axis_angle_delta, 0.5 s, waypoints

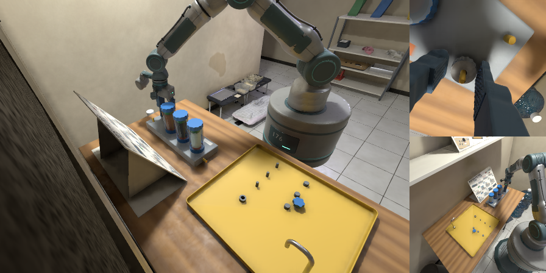R 516 -425 61, 5 -5 -100, 34 -94 6, 38. Base. Camera 857 328 569, -47 -61 -64, -77 63 -4

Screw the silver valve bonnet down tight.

position: 1.1 1.4 0.0; rotation: 0.01 -0.01 1.00 62.3
